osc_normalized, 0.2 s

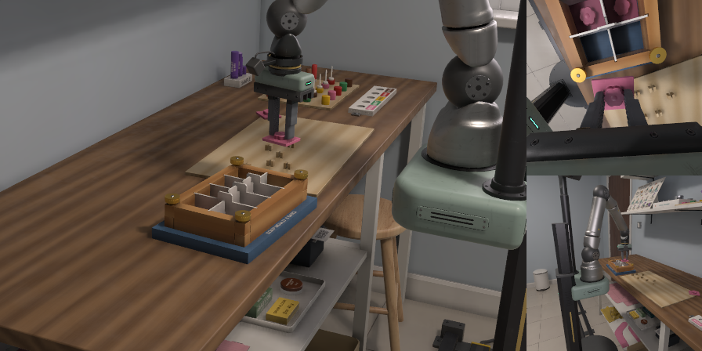R 372 168 145, 0 -1 -100, 97 -24 0, 27. Base. Camera -174 1616 639, 35 -87 -36, -92 -39 4

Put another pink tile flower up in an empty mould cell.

[-0.062, 0.257, -0.046, -0.004, 0.003, 0.153, 1.00, 0.000, 0.000, 0.000]
